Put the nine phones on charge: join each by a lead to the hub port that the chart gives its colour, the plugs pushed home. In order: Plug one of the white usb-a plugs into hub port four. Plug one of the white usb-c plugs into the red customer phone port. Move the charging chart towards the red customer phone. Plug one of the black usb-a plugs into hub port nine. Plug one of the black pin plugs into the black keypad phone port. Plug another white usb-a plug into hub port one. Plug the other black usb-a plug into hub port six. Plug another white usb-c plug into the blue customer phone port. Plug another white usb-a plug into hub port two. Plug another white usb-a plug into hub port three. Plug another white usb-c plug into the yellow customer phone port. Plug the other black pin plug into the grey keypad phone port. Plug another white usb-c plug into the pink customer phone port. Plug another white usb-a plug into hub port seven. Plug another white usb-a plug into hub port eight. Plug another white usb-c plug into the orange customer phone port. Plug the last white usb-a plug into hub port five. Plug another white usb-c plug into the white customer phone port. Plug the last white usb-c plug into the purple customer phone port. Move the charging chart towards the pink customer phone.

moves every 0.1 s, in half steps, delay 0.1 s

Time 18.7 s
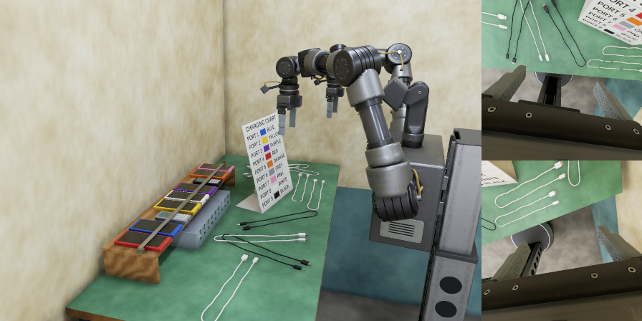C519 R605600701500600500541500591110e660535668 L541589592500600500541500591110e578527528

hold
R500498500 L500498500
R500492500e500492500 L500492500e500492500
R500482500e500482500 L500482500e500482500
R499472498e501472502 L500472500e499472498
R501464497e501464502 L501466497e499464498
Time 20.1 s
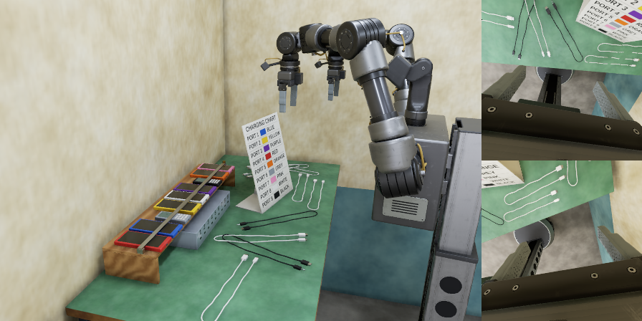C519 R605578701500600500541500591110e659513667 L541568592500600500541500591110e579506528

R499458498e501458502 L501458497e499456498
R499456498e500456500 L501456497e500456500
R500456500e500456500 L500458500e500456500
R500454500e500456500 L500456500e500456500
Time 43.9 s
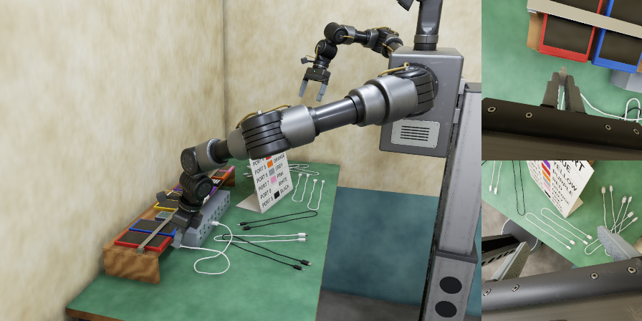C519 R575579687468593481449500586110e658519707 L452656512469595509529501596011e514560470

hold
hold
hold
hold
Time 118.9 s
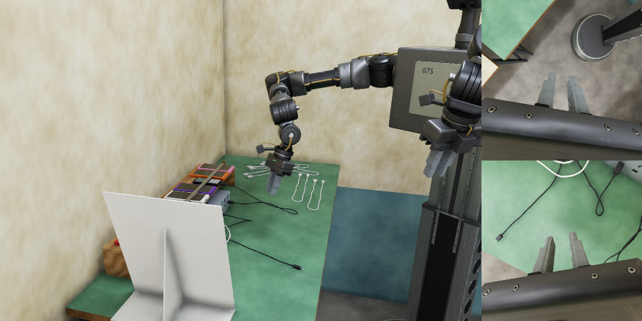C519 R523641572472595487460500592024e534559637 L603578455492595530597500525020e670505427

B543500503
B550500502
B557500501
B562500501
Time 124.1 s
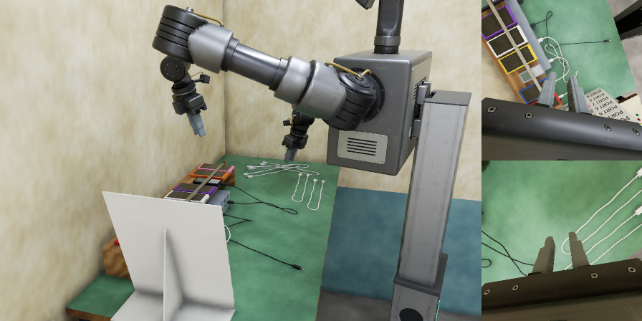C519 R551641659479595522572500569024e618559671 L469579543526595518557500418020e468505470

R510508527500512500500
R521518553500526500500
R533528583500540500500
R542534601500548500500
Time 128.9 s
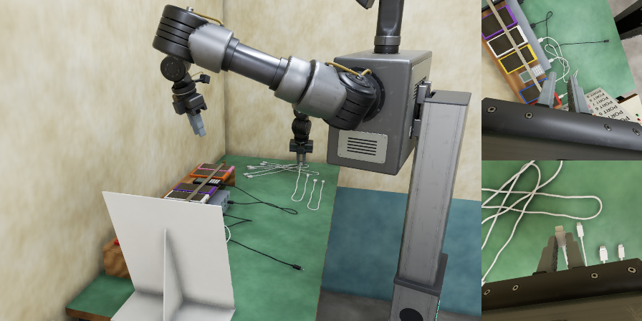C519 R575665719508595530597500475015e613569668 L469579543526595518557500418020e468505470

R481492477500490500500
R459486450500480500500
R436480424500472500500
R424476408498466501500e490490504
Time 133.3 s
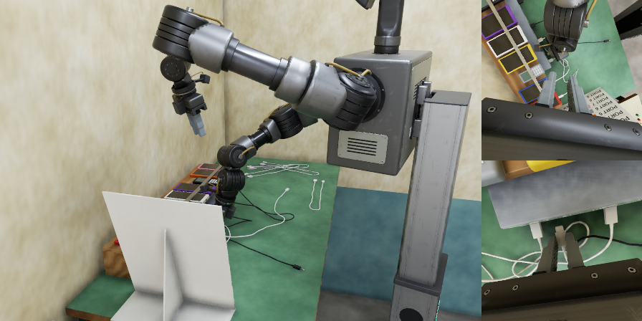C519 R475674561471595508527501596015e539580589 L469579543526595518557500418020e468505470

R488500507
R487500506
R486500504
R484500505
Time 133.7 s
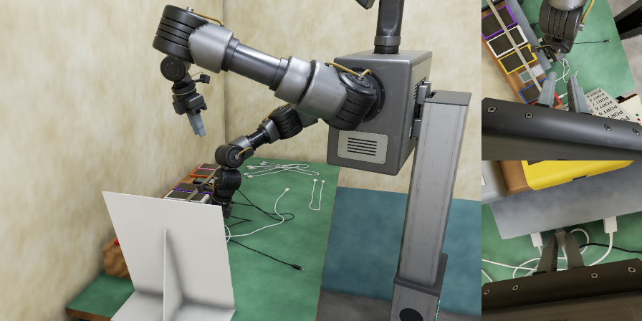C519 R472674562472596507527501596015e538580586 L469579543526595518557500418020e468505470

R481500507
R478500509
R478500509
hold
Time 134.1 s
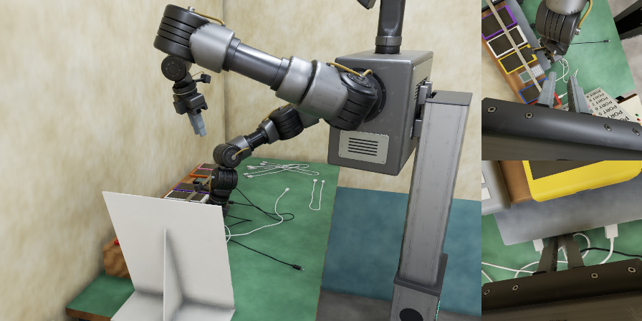C519 R471674562473596507527501596015e538579582 L470579543526595518557500418020e468505470

R489502505
R499502503
R503502501
hold
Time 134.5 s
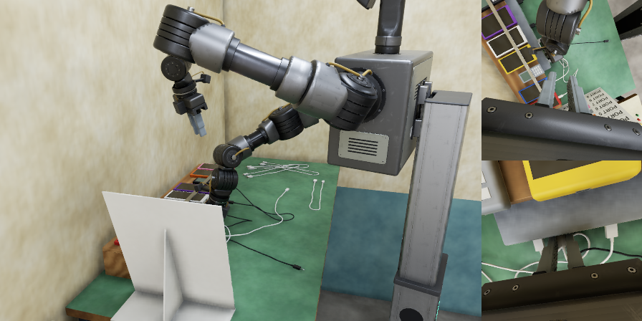C519 R471674562471595508527500596015e538580585 L469579543526595518557500418020e468505470

hold
hold
hold
R503502501502500499514
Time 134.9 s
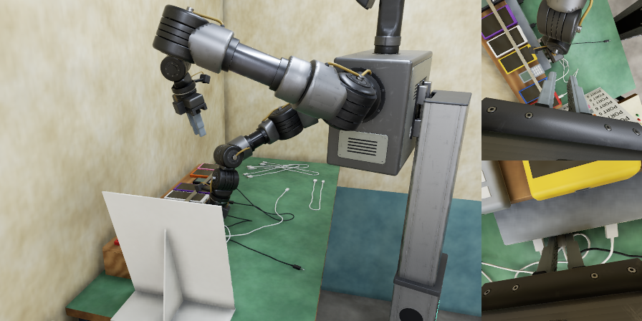C519 R471674562471595508527501596015e538580585 L469579543526595518557500418020e468505470

R503500501502500499509
hold
hold
R502494499
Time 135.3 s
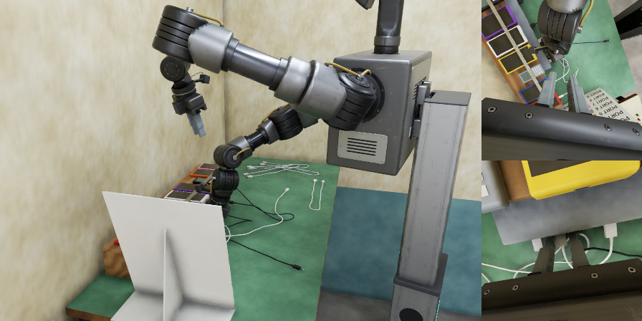C519 R471674562471595508527500596024e538580585 L469579543526595518557500418020e468505470

R503470498
R506440499
R509414499e487448551
R515404502499500498506
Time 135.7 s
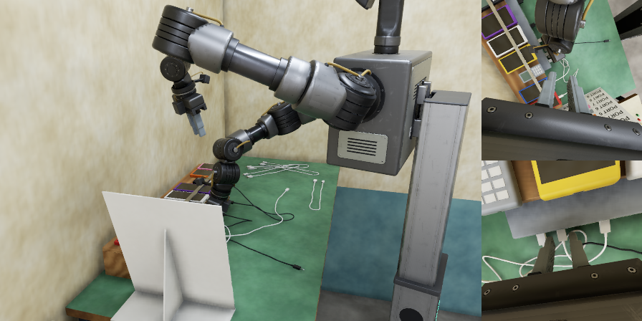C519 R472664562471595508527500596024e537574592 L469579543526595518557500418020e468505470

R537414522499502498500
R559434546500504500500
R578466572500506500500
R589492586499506498500
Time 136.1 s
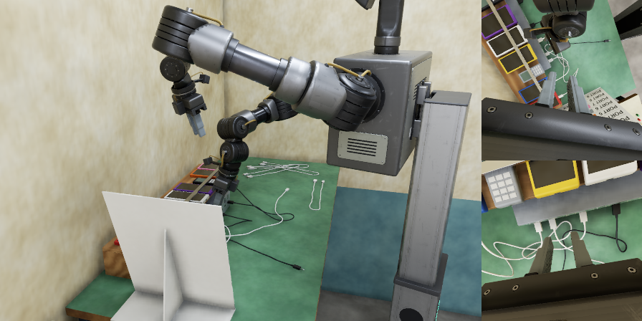C519 R482650570471595509529500596030e539569610 L469579543526595518557500418020e468505470

R596508593499506498500e560512611
R597510595499506498500e561492608
R598510592501506497500e561478601
R598508592501506497500e569484596
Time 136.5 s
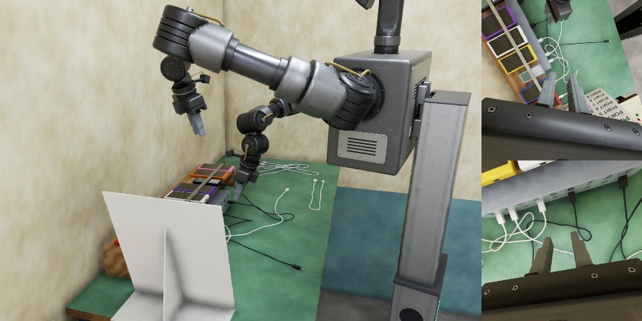C519 R501651589471595510533500594030e551568632 L469579543526595518557500418020e468505470

R598508592500506500500
R598510592499506498500
R597508591499506498500
R596506593500506500500
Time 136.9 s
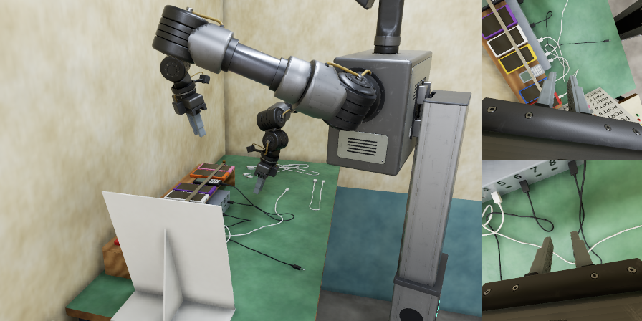C519 R520653608472595511537501593030e570568651 L469579543526595518557500418020e468505470

R594508590500506500500
R596508589501506497500
R594506590502506499500
R595506592500506500500
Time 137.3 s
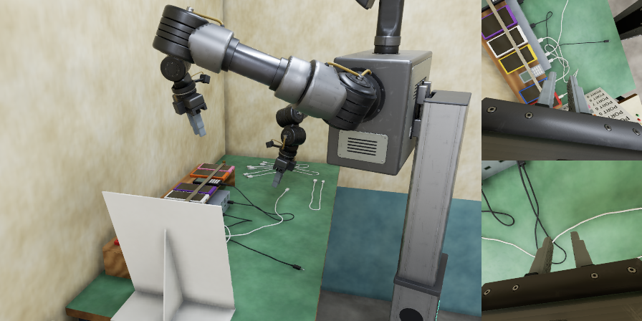C519 R540654627473595512541500591030e595567664 L469579543526595518557500418020e468505470

R593508593500510500500
R594508594500514500500
R586508597500524500500e620476515
R585510602500534500500e606472507
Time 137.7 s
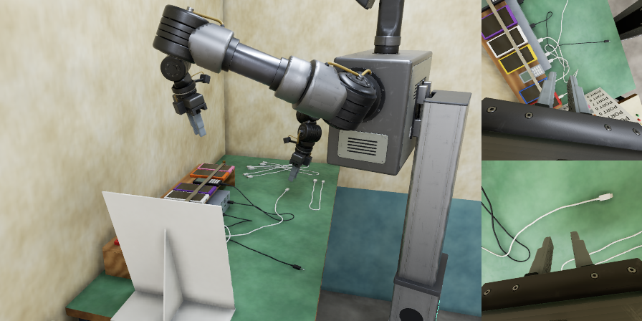C519 R558656647474595515551500586030e622564670 L469579543526595518557500418020e468505470

R579512604500546500500e588476502
R575512609500556500500e572480498
R572514611501566502500e552484496
R570514616503574501500e534488498
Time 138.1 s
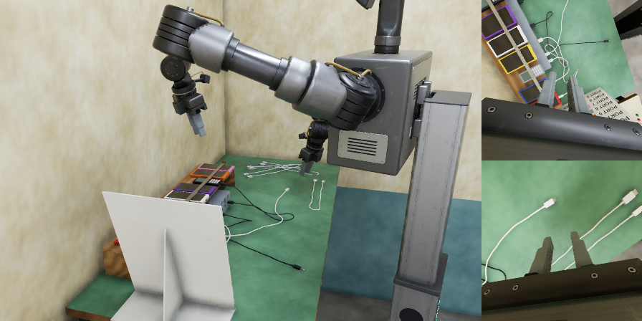C519 R573658669481595524579500561030e637559670 L469579543526595518557500418020e468505470

R569516615502578499500e518496498
R567518611500578500500e506500499
R560532599500570500500
R547546579502556499500
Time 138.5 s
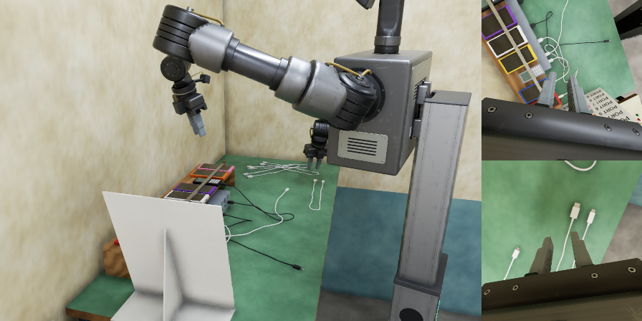C519 R587663692496595530599500512030e640559670 L469579543526595518557500418020e468505470

R528556544502532499500
R510556515
R500538500
hold
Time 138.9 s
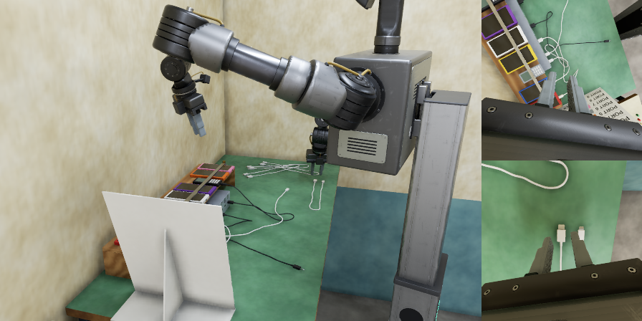C519 R590673699501595530600500497030e635565669 L469579543526595518557500418020e468505470

hold
hold
hold
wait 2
R498500501
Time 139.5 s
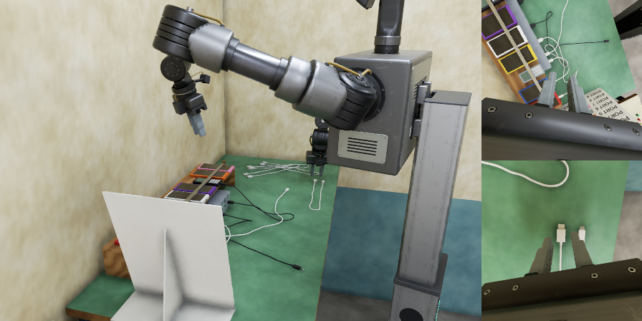C519 R590673698501595531600500498030e635565669 L469579543526595518557500418020e468505470

hold
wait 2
R498514501500502500506
R498528501498502501500
R498536501
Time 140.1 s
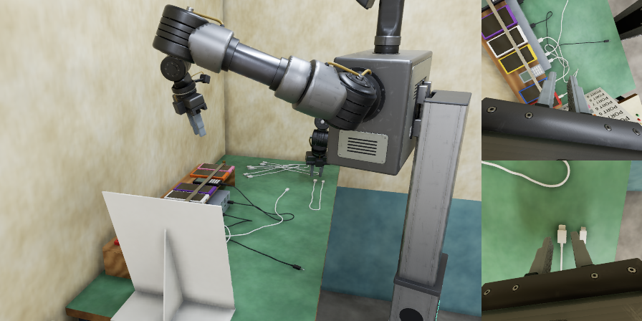C519 R590676699501595530600500497036e634567669 L469579543526595518557500418020e468505470

R500532500497500499500
R500520500
hold
R499500498
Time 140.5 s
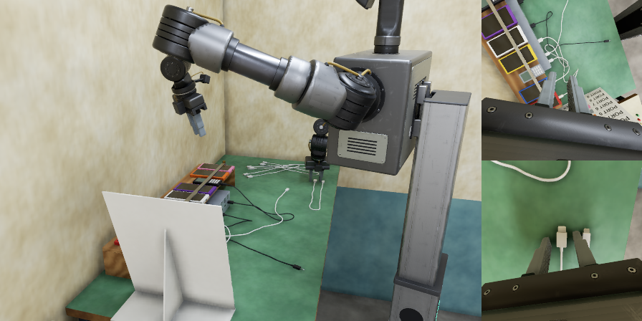C519 R590681699501596529600500497036e632570668 L469579543526595518557500418020e468505470

R499500498500500500464
hold
hold
hold
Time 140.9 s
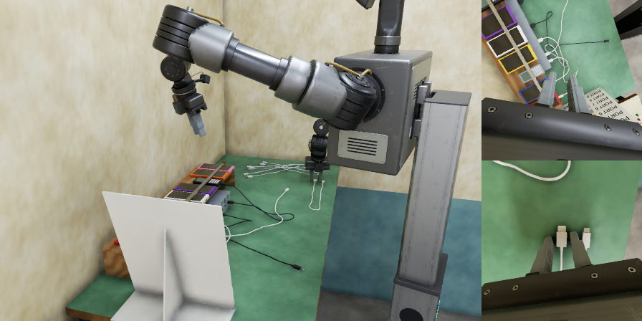C519 R590681699501596529600500497016e632570668 L469579543526595518557500418020e468505470

hold
hold
R500494500
R500468500
R500438500503500501500e522460510
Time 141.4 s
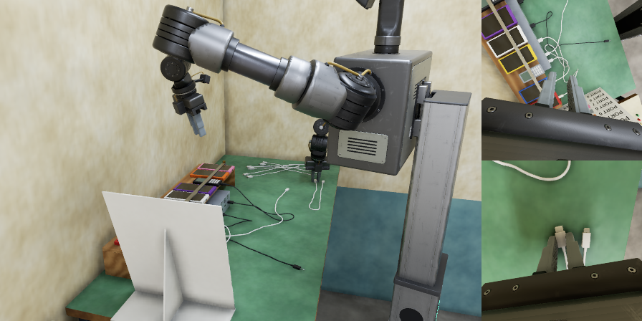C519 R590680699501596529600500497015e633569668 L469579543526595518557500418020e468505470

R501426502e525454510
R503434501503500501500e523462507
R500460500502500499500
R500484500
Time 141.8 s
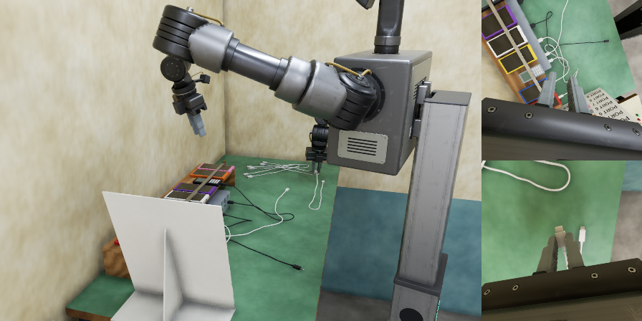C519 R590666699501595531600500497015e638561670 L469579543526595518557500418020e468505470

hold
hold
hold
R479498478500482500500
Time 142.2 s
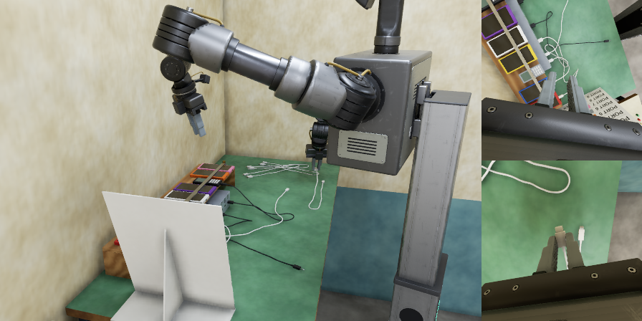C519 R590666699501595531600500497015e637561670 L469579543526595518557500418020e468505470

R456496452500462500500
R433494426500442500500
R420492413498430501500
R409492403498422501500e474500504
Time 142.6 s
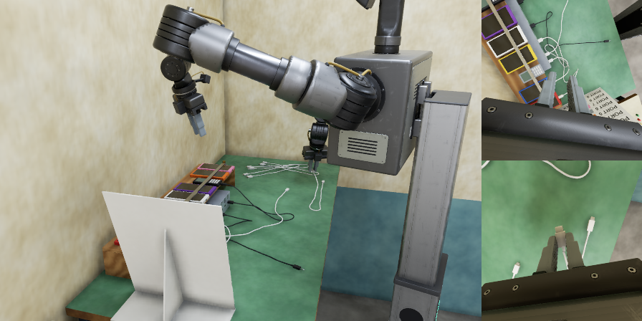C519 R580665688492595530596500527015e636562670 L469579543526595518557500418020e468505470

R410492401498422501500
R410492398497428499500
R413492399497438499500
R414492400498448501500
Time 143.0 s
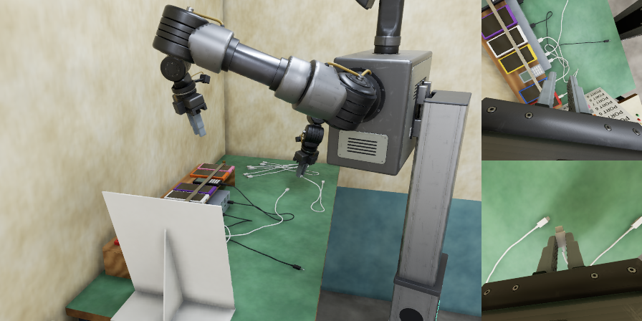C519 R562663668478595521570500572015e626564670 L469579543526595518557500418020e468505470

R416494399500456500500e419516494
R419496400500468500500e405516488
R419496400500478500500
R419496400500486500500
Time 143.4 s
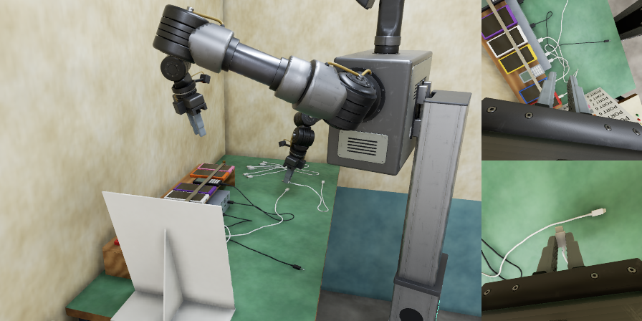C519 R545662647473595514547501588015e608568667 L469579543526595518557500418020e468505470

R420496399500490500500
R421496401499494498500e384518457
R420496399499494498500e383516448
R420494399500494500500e386514439
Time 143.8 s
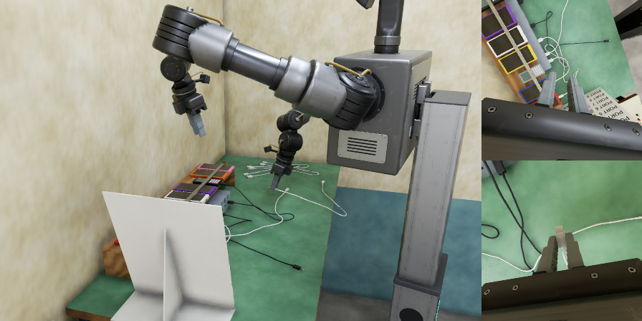C519 R529661626473596511541501591015e585572658 L469579543526595518557500418020e468505470

R421494401501494502500e394512432
R420496399500494500500e397508425
R420496399500494500500e403508419
R420496399500494500500e408506413
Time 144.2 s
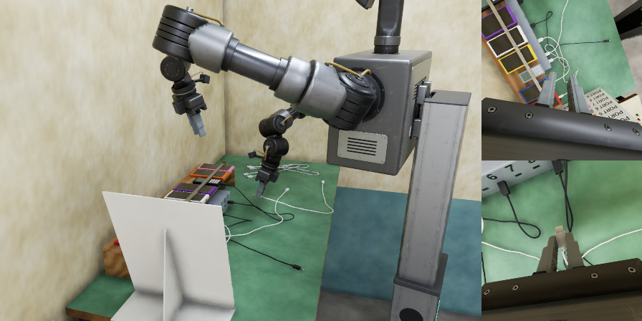C519 R513661605472596510537501593015e564574643 L469579543526595518557500418020e468505470

R421496401500494500500e418504410
R420494399500494500500e424502404
R423496399500494500500e430500400
R424502404501494502500e439500399
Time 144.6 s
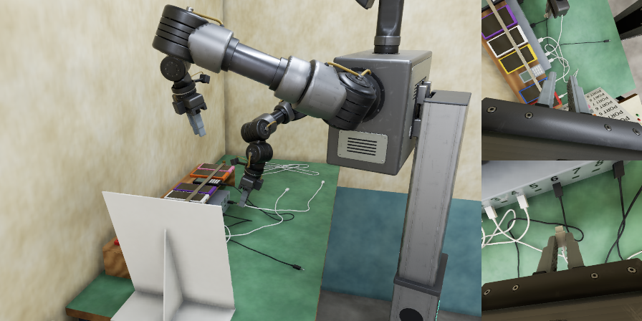C519 R497660584472596509533501594015e548575623 L469579543526595518557500418020e468505470

R424512416501494502500e451502399
R435536441e469514413
R450556472498498501500e486524436
R465564496e497530454
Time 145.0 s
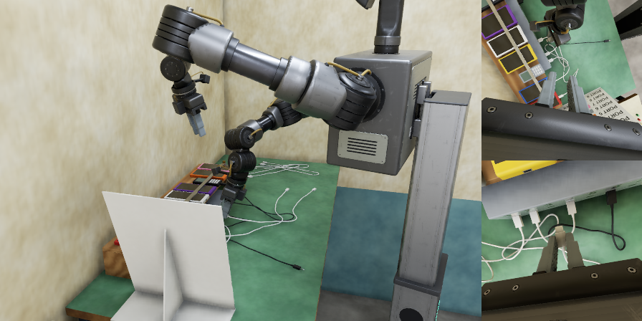C519 R483665569472596509530500595015e541577604 L469579543526595518557500418020e468505470

R474554507e502526466
R488534507e503516482
hold
hold
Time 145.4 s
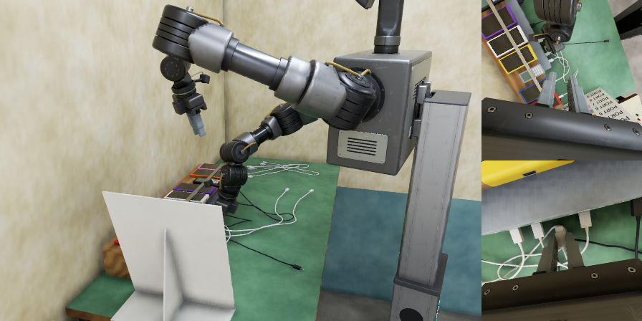C519 R478674569472596508529501596015e541580599 L469579543526595518557500418020e468505470

R501500502
hold
hold
hold
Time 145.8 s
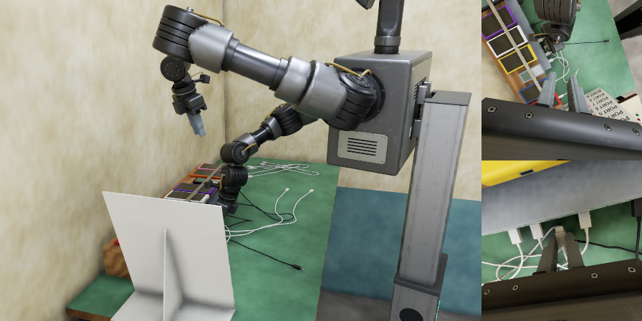C519 R478674569472596508529501596015e541580599 L469579543526595518557500418020e468505470

R503502501
hold
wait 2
R497500502500498500500
R493500507
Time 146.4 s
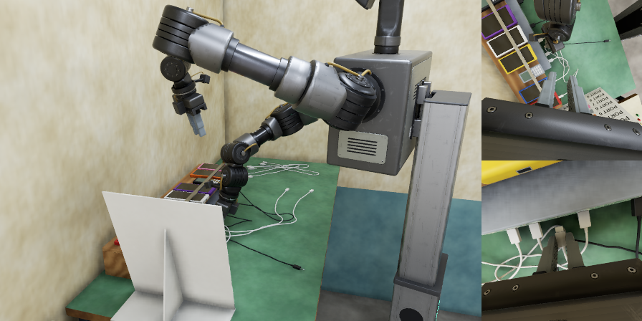C519 R478674569472596508529501596015e541581600 L469579543526595518557500418020e468505470

R490500506500498500500
R489500505
R488500503
R486500504
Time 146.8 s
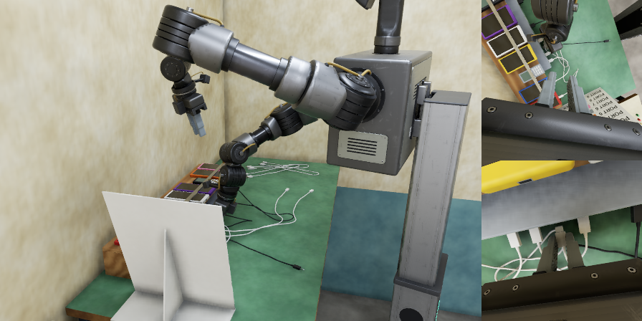C519 R476674571472596507528501596015e541580598 L469579543526595518557500418020e468505470

R484500505
R485500507
R481500507501500502500
R479500508
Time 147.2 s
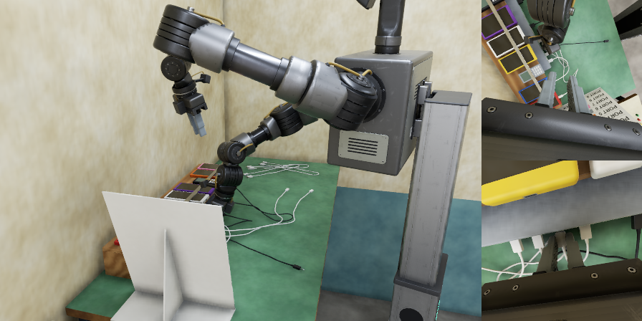C519 R474674571472596507528501596015e540580595 L470579543526595518557500418020e468505470

R481500507
R489500505
R497502502
R504502500
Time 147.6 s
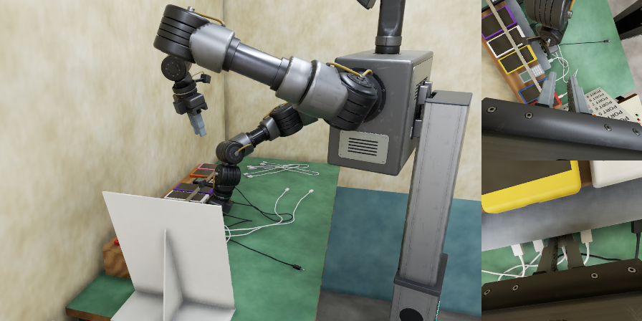C519 R473674571472596507528501596015e540580595 L470579543526595518557500418020e468505470

R506502499
hold
hold
hold
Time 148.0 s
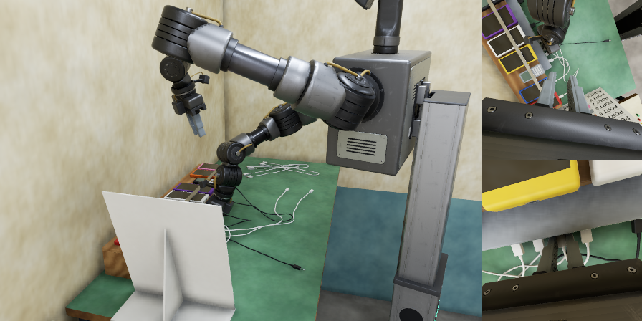C519 R473674571471595508528501596015e540580596 L469579543526595518557500418020e468505470

R504500500501500497514
R504500500501500497509
hold
R504500500
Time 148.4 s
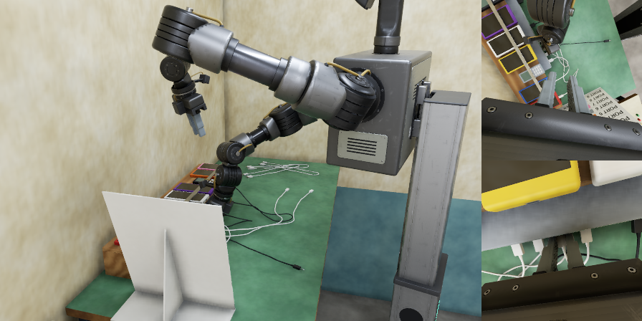C519 R473674571471595508528500596026e540580596 L469579543526595518557500418020e468505470

R506484499
R512454497
R527436509500486500500
R549434533500464500500e519456610
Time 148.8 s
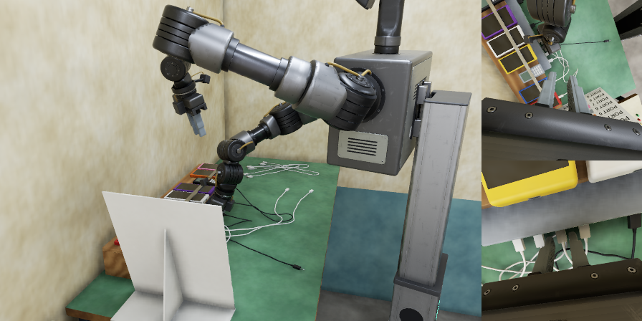C519 R475669571471595508527500596024e540577603 L469579543526595518557500418020e468505470

R573454560500442500505e541456637
R589478579499426498500e563462647
R597496588499416498500e579468642
R598502590499412498497
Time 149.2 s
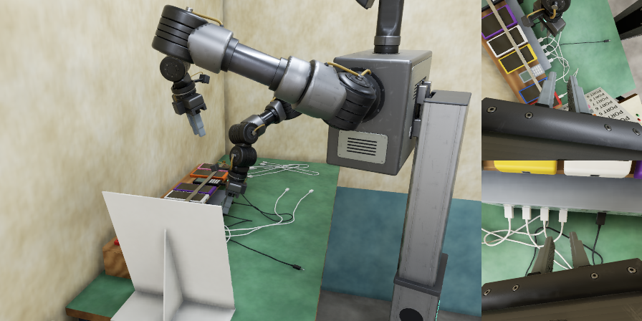C519 R490661583470595496485500599029e551569631 L469579543526595518557500418020e468505470

R598500590499412498500
R601502590499410498500
R598500590500412500500e579460578
R600502593500412500500e567456562
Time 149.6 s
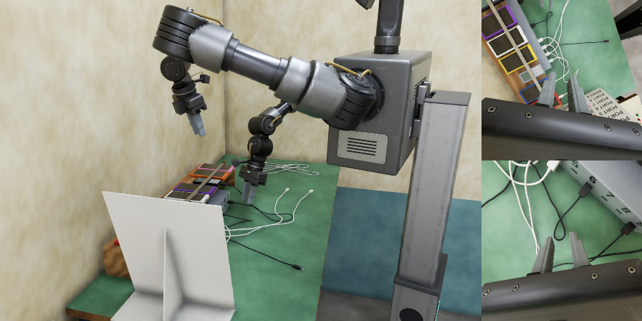C519 R510661602479596479430500571026e568562651 L469579543526595518557500418020e468505470

R600500593499412498500e560456550
R601502595499412498500e550460539
R599500594499410498500e542466530
R596500593500406500500e535476523
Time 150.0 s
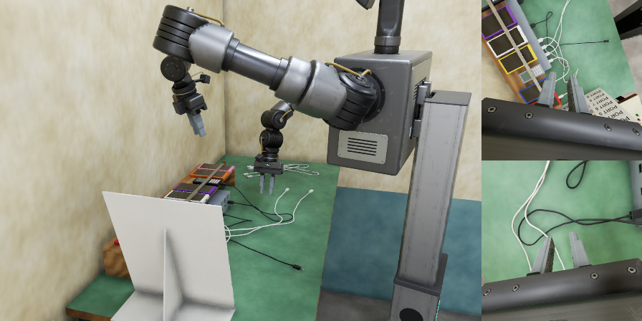C519 R530661621495595471401500517026e579554660 L469579543526595518557500418020e468505470

R587502590500402500500e527490514
R572502582499402498500e511498503
R557502576501402497500e494504494
R540500567502400499500e479506489
